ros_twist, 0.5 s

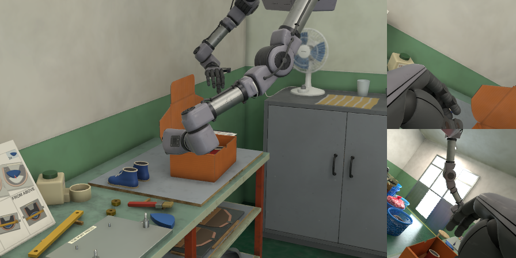R 143 -375 270, 12 62 -78, 20 75 63, 52, tips 15 13 124, 24 80 125, 5 80 125, -14 80 121, -35 80 110. L 480 143 226, -43 -82 -37, -88 47 -4, 6, tips 15 -37 124, 21 -57 126, 5 -57 125, -12 -58 122, -30 -58 110. Base. Camera 920 1649 686, -30 -92 -26, -95 31 -1

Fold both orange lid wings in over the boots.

right_twist: {linear: {x: 0.000, y: 0.000, z: 0.000}, angular: {x: 0.00, y: 0.00, z: 0.00}}
right_gripper: {position: 0.053}
right_thumb: {thumb_x: 0.000, thumb_y: 0.000, thumb_z: 0.000}
right_index: {index_x: 0.000, index_y: 0.000, index_z: 0.000}
right_middle: {middle_x: 0.000, middle_y: 0.000, middle_z: 0.000}
right_ring: {ring_x: 0.000, ring_y: 0.000, ring_z: 0.000}
right_little: {little_x: 0.000, little_y: 0.000, little_z: 0.000}
left_twist: {linear: {x: 0.000, y: 0.000, z: 0.000}, angular: {x: 0.00, y: 0.00, z: 0.00}}
left_gripper: {position: 0.005}
left_thumb: {thumb_x: 0.000, thumb_y: 0.000, thumb_z: 0.000}
left_index: {index_x: 0.000, index_y: 0.000, index_z: 0.000}
left_middle: {middle_x: 0.000, middle_y: 0.000, middle_z: 0.000}
left_ring: {ring_x: 0.000, ring_y: 0.000, ring_z: 0.000}
left_little: {little_x: 0.000, little_y: 0.000, little_z: 0.000}
cmd_vel: {linear: {x: 0.069, y: -0.169}, angular: {z: -0.167}}
